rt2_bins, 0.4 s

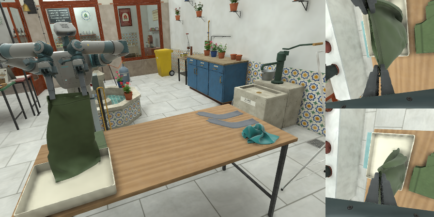R 785 -66 445, 46 0 -89, -89 0 -46, 6. L 785 88 438, 46 0 -89, -89 1 -46, 6. Base. Camera 1851 146 728, -87 31 -39, 36 93 -7

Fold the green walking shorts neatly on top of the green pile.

0 108 126 115 128 137 128 241 108 126 114 128 137 128 242 128 128 128
